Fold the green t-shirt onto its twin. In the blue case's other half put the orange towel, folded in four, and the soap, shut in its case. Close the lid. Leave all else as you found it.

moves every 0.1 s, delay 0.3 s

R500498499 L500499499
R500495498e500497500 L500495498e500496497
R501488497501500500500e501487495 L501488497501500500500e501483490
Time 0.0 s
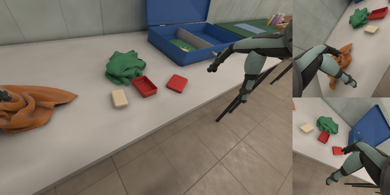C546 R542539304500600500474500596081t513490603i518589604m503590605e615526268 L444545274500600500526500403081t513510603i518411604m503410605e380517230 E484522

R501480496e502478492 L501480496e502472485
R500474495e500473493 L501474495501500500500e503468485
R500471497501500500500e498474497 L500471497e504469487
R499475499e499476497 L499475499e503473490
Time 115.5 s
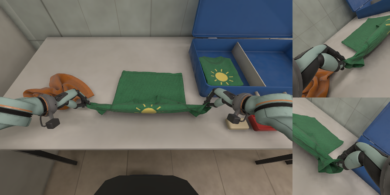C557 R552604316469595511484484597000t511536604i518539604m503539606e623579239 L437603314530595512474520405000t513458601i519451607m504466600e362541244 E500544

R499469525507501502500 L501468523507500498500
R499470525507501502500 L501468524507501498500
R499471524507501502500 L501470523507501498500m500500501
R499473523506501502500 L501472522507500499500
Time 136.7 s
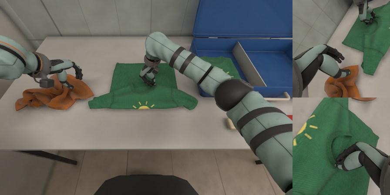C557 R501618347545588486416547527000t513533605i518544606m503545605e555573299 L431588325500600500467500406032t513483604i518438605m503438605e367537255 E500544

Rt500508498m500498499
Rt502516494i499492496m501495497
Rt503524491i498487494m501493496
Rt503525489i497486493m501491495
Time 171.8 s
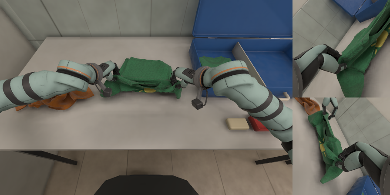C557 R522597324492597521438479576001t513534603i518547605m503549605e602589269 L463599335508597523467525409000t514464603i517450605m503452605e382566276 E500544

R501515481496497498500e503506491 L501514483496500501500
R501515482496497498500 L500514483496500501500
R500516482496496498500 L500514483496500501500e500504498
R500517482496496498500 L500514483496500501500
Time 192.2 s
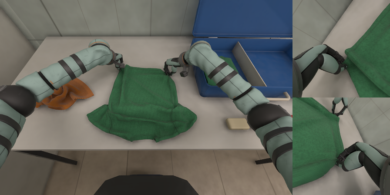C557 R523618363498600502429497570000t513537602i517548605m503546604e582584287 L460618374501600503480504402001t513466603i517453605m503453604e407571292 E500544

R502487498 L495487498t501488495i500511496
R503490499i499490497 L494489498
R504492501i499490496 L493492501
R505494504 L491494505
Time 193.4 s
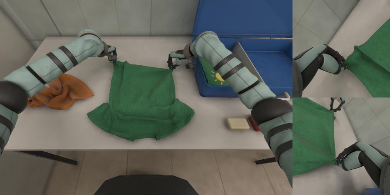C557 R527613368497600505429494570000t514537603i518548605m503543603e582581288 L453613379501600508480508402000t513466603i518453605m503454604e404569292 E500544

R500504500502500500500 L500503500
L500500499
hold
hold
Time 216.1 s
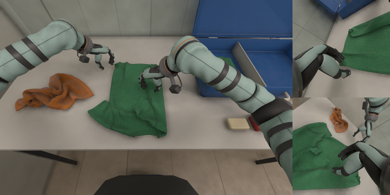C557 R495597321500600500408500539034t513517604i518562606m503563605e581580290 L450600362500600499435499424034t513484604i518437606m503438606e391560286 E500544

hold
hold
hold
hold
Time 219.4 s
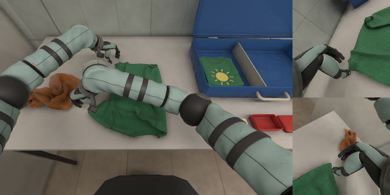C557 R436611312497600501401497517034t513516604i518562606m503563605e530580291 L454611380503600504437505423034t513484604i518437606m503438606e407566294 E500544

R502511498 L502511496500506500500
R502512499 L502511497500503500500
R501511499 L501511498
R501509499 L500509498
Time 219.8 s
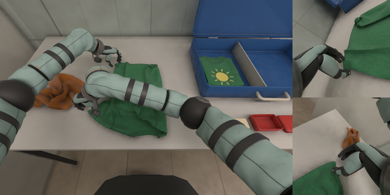C557 R436616311497600501401497517034t513516604i518562606m503563605e531583290 L455616378504600504428505431034t513484604i518437606m503438606e409569294 E500544

R501507499 L500507498
R501503499 L501503498
hold
hold
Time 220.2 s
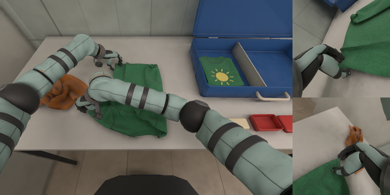C557 R436621311497600501401497517034t512516604i518562606m503563605e530585288 L454621378504600504428505431034t513484604i518437606m503438605e410572293 E500544

Rt501499501
Rt501502501i500497500m500497500 Lt501497501i500503500m500503500
Rt501504500i500496499m500498499 Lt501496499i500504499m500502499
Rt500502500i500498500m500498500 Lt501490498i499508498m500504499
Ri500499500m500498500 Lt502484497i499510498m500505499
Rt500503500i500497500m500498500 Lt501485497i499509498m500505499
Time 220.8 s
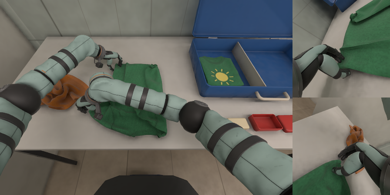C557 R436621312497600501401497517032t512517605i518561606m503562605e530585289 L454621379503600504428505431032t512484605i518438606m503439605e411572294 E500544

R501501499i500498500m500499500 Lt501489497i500507498m500504499
Rt501508499i500495499m500498500 Lt500493498i500506499m500504499
Rt500501500i500499500m500499500 Lt500498500i500503500m500502500
Rt501506499i500495499m500498499 Lt500501501i500500501
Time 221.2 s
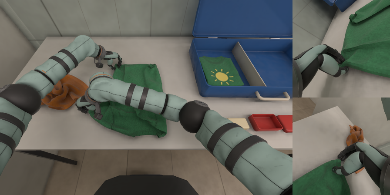C557 R436621312497600501401497517028t512518604i518558605m503559605e530585289 L454621378504600504428505431010t514469602i517448604m503444604e410572294 E500544

Rt501510498i500493499m500496499 Lt500504502m500500501
Rt501514496i500491497m500495498 Lt500502501i500500501m500501501
Rt501513496i499492497m500495499 Lt500500501i500501500m500502500
Rt501509497i499494498m500496499 Lm500502500
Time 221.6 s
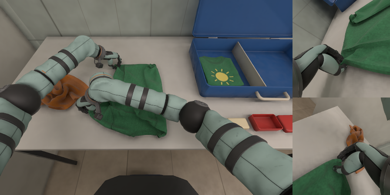C557 R436621311497600501401497517021t512522604i518555605m503558605e530585289 L454621378504600504428505431005t514466601i517451603m503447604e410572294 E500544

Rm500497500 Lt500500501
Rt501504499i500497500 Lt500499500
Rt501505499i500496499m500498500 Lt500494498i500504499m500503500
Rt501506499i500495499m500497500 Lt501491496i500506498m500504499
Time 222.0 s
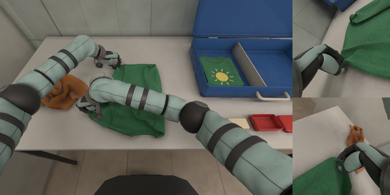C557 R436621311497600501401497517003t513534601i517547603m503552603e530585288 L454621378504600504428505431005t514468603i517452603m503448604e410572293 E500544

hold
Rt501507498i500494498m500497500 Lt500492497i500506498
Ri500493498m500497500 Lm500502500
Rt501508497
Ri500492497 Lt500492497
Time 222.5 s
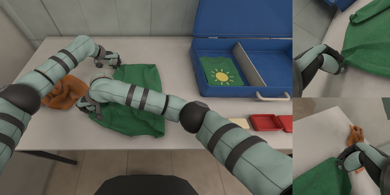C557 R436621311497600501401497517000t513535602i517547604m503548604e531585288 L454621378504600504428505431001t514465602i517453603m503451603e410572293 E500544

Rt501509497m501498499 Lt500491497i500507498m500503499
Ri499492497
hold
Ri499491497m500499500 Lt500490496
Li499508497
R501498499
R502491499t501509497m500499500 L502496499
R504484500i499491497 L502492499501500500500
R506479500 L503488499
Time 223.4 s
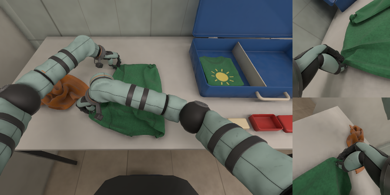C557 R436621311497600501401497517000t513535602i518546605m504545603e531585288 L454621378504600504428505431000t514465603i518453604m503452604e410572293 E500544

R508475498t502510496i499490496m500498499 L504487498501500500500
R510474498 L505487498
R511476499t502511496i500490496 L505487498501500500500
R513478499 L506488499
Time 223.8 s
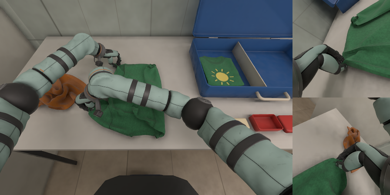C557 R439611311497600501401497517000t513535603i517546605m504545603e533582291 L456617378504600505428506431000t514466603i518453604m503452603e409571293 E500544

R515480499 L507489499501500500500
R518481499 L509490498502500500500
R520481499i499489496 L510490498
R522483498 L511491498501500499500
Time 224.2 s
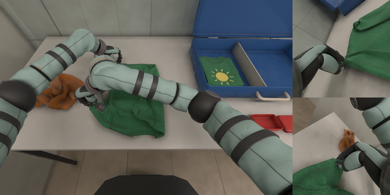C557 R444604311497600501401497517000t513535603i518546605m504545603e538578294 L458613378504600506428507431000t514466603i518453604m503452603e409569294 E500544

R523486498m500498500 L511492498
R524488499 L511493499501500500500
R525489500t502512495 L512493499
R526489499m500498499 L513493498501500500500
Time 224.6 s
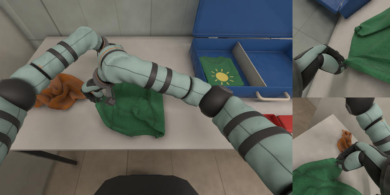C557 R453597311497600501401496517000t513535603i517546605m504544603e546576297 L462610378505600508428509431000t514466603i518453604m503452603e410568294 E500544

R527490499 L513494498
R528493499 L513496499501500500500
R528495499e523504497 L513497499
R528497499 L513497498501500500500
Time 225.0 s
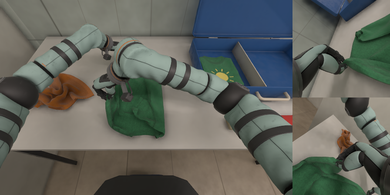C557 R464592311497600501401496517000t513535603i517545605m504544604e556575298 L467608378505600509428509431000t514466603i518453604m503452603e412567295 E500544

R527499499 L513498498502500499500
R527502499 L513499498
R527503499 L512500498
R526503499 L511500499501500500500
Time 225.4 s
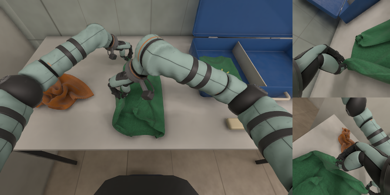C557 R476591311496600501402496517000t513535603i517546605m504544603e567576296 L473607378505599511428511431000t514465603i518453604m503452603e414567296 E500544

R525503499 L511500499
R524505499 L511501498501500500500
R523508499 L510502498
R521510499e516511487 L510503498501500500500
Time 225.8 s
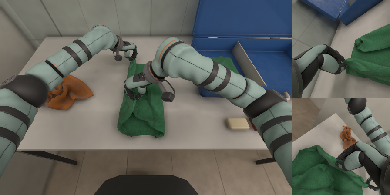C557 R488593311496600501401496517000t513535603i517546605m504544603e578577292 L478608378505599512428512432000t514465603i518453604m503452603e417568297 E500544

R520511500 L510504498
R518513500 L508505499501500500500
R515514499 L507505499502500500500
R512515499 L505506498
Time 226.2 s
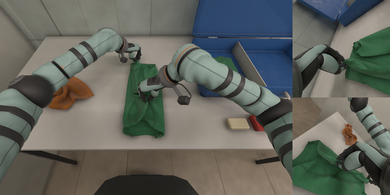C557 R498598311496600501401496517000t513535603i517546605m504544603e587581287 L482610378505599513428513432000t514465603i518453604m503452603e420569298 E500544

R510518499 L504507498501500499500
R509520499 L503508498501500499500
R507520499 L503508498502500500500
R505516499 L503505499
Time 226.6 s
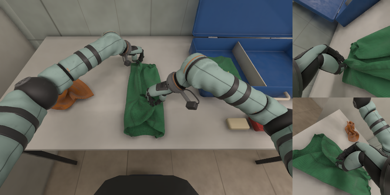C557 R504606312496600501401496517000t513535603i517546605m504544603e591585281 L485613378506599515428514432000t514465603i518453604m503452603e422571297 E500544

R503510499 L501503499
R502504499 L500501498
hold
hold
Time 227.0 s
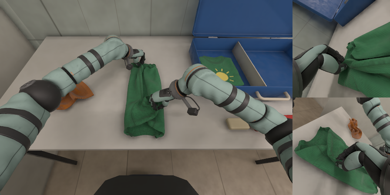C557 R506613312497600501401496517000t513535603i517546605m504544603e593589277 L486617379506598516428515432000t514465603i518453604m503452603e423572297 E500544

hold
hold
R499499499
L499497498
R499498499
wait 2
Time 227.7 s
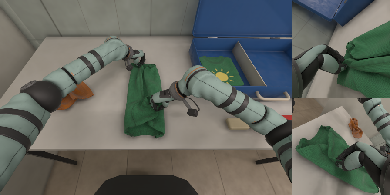C557 R506614312497600501401497517000t513535603i517546605m504544603e593589276 L486617378506598516428515432000t514465603i518453604m503452603e423573297 E500544

R498500499 L498499499
R495501499 L496500499
R494501499 L494500499
R494501499e492505500 L493499499
R494500499 L494499499
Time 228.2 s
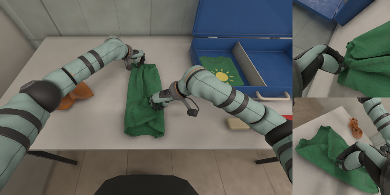C557 R506614312497600501401497517000t513535603i517546605m504544603e592590277 L485617378506598516428515432000t514465603i518453604m503452603e423573297 E500544

R496500499 L496499499
hold
hold
hold
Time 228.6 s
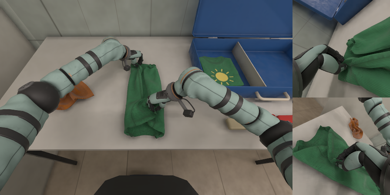C557 R503616312497600501401497517000t513535603i517546605m504544603e590592277 L483618379506598516428515432000t514465603i518453604m503452604e422573296 E500544

Rt501511496m500499500 Lt500491497i499507498m500502500
Rt501502499i500498499m500505501 Lt500499499i500500499m500497500
Rt500490501i500509500m500512502 Lt499510501i500491501m500491501
Rt500484501i500514500m500513501 Lt499515502i501487501m500488501
Rt500483501i500515500m500512501 Lt499516502i500488501
Rt500490501i500509500 Lt500509501
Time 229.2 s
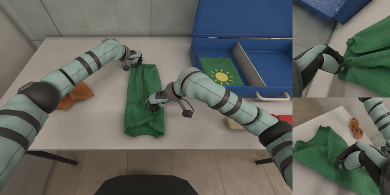C557 R503616312497600501401497517000t513534603i517546605m504546604e590592277 L483618379506598516428515432001t514466603i517453604m503451604e422573296 E500544

Ri500503500 Lt500504500i500498500
hold
R500497499 L500496499
R500492499t500501500 L500491499
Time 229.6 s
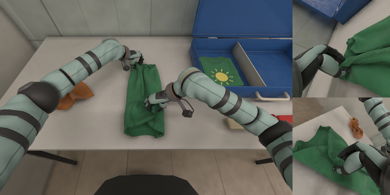C557 R503616312497600501401497517029t513518605i517560605m504559605e590592277 L483618379506598516428515432028t513481604i518440605m503440605e422573296 E500544

R500485499 L499486498
R500480499 L499481498
R501478499 L499479498
R501481499 L500481498
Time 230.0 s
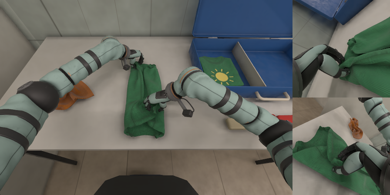C557 R503614312497600501401497517029t513519605i517560605m504560605e590590278 L483616379506598516428516432028t513481604i518441605m503440605e421572297 E500544

R500487499 L500486499
hold
hold
hold
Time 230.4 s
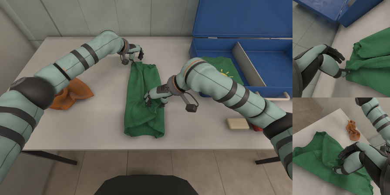C557 R503606312497600501401497517028t513519605i517560605m504560605e591585282 L483608379506598516428516432028t513481604i518441605m503440605e420569297 E500544

hold
R501498506500502500500t500497500i500502500m500502500 L498497498500499500500t500503500i500497500m500497500
R502498514500506501500t500493500i500507500m500507500 L496497499500498500500t500507500i500493500m500493500
R503497521501509501500 L495497499499497500500
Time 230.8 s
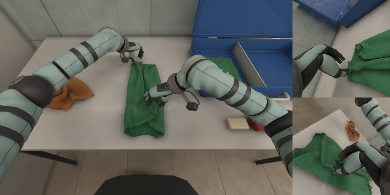C557 R503605312497600501401497517028t513519605i517560605m504560605e591585282 L483607379506598516428515432028t513481604i518441605m503440605e420568297 E500544

R504497525501510500500e495501503 L494496499499497500500e497495501
R504497529501511500500 L493495499499496500500
R505497532502513501500 L493495499499495499500
R505497534502514501500 L492495499499495499500
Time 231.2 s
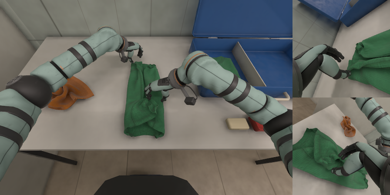C557 R505604321496600501404496528040t513513605i518566605m504566605e590584283 L481607379505599516431515429041t513487604i518434605m503434605e418567297 E500544

R505497536501515501500 L492496499499495500500
R505497538502516501500 L491495499499495500500
R505497539502516500500 L491495499498495500500
R505496539502516500500 L491495498498495500500
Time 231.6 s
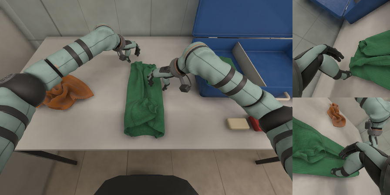C557 R507604337495600503412494548042t513512605i518567605m504567605e587583285 L477605379505599514437514424042t513488604i518434605m503433605e415566297 E500544

R506496538502516501500 L491495499499495500500
R505496536502515501500e482498509 L492496499499495500500
R505497534502514501500 L493496499499496500500
R505497531502513501500 L493496499499496500500
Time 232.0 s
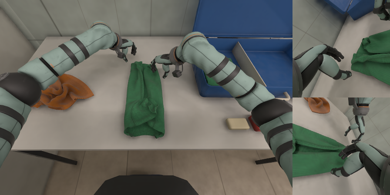C557 R510603357495600506429492570042t513512605i518567605m504567605e581580289 L473604379504599512444512418042t513488604i518434605m503433605e413565297 E500544

R504496528502512500500 L493495499499496499500
R503497523502510500500 L494496498499497500500
R502497518502508500500 L496497498499497500500
R502498513501506500500 L498497499
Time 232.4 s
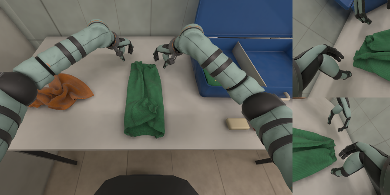C557 R511602369496600508441491580042t513512605i518567605m504567605e574578293 L470603379504599511448511415042t513488604i518434605m503433605e411564296 E500544

R502498508 L499497499500499500500
R501498503501502500500
L500498498
hold
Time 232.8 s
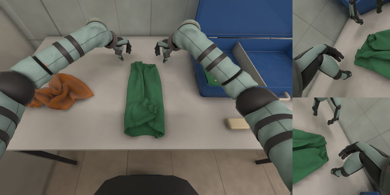C557 R512602376497599509449490585042t513512605i518567605m504567605e571576295 L469602379504599510451510413042t513488604i518434605m503433605e411563296 E500544

hold
R495502501497502502500 L506502502497498498500
R489506504493505504500 L512507505494495496500
R486509505492506505500 L514510508492493495500
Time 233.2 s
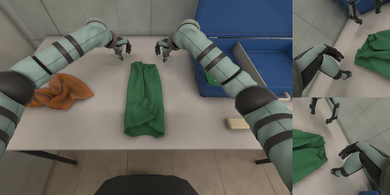C557 R512602376497599510450490586042t513512605i518567605m504567605e570576295 L469602379504599510451510413042t513488604i518434605m503433605e410563296 E500544

R486511505492507505500 L514511508492493495500
R489512504493506504500 L513512505493494496500
R492513502495504503500 L509513502495496497500
R496513500 L505513500498498499500
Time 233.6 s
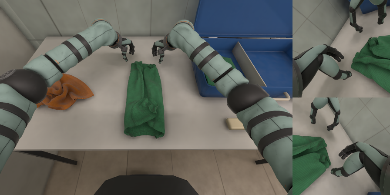C557 R506608379489599497459498591042t513512605i518567605m504567605e562574297 L475608383511599498461502408042t513488604i518434605m503433605e421564299 E500544

R499515499 L502514499
R500516499 L500516499
R500516498 L500516498
R500512498 L500512498
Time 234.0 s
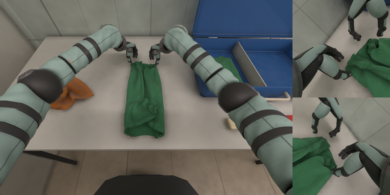C557 R504614379487599494461500592042t513512605i518567605m504567605e557575297 L477614383513599494463499407042t513488604i518434605m503433605e427566299 E500544

R500508498 L499507498
L500502497
R501500498 L500500497
hold
